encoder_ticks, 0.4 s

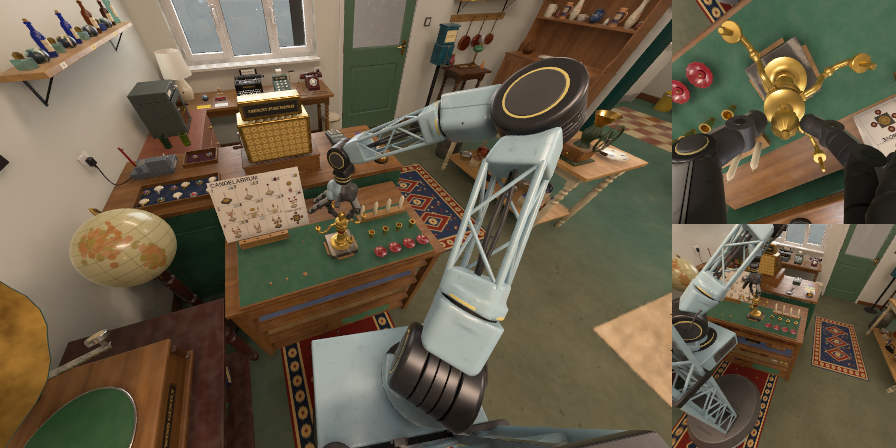R joints 40 44 65 113 -49 56 -17, 647 79 239, 0 0 -100, 40 92 0, 35, tips 0 -30 176, 30 125 157, 0 28 178, -30 125 157. Torso joints 536. Base. Head -8 49. Camera 18 192 910, 65 -9 -75, -14 -99 0
2502,2546,2782,3335,1490,2686,1852,35,0,-30,176,30,125,157,0,28,178,-30,125,157,536,0,0,2048,1957,2605

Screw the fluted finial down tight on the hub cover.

2544,2625,2873,3334,1406,2757,1419,35,0,-31,176,30,125,157,0,28,178,-30,125,157,536,0,0,2048,1955,2605
